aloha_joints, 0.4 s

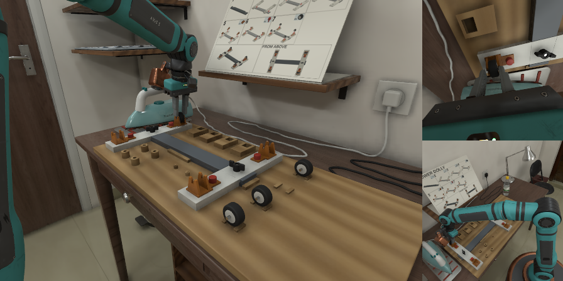R joints -47 10 101 10 65 -69, 509 531 844, -6 16 -98, -92 -38 -1, 27. Camera 315 -322 1084, 32 87 -38, 94 -35 -2
[-0.822, 0.168, 1.765, 0.168, 1.129, -1.208, 0.25]

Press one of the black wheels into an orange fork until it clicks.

[-0.817, 0.157, 1.752, 0.166, 1.154, -1.208, 0.29]
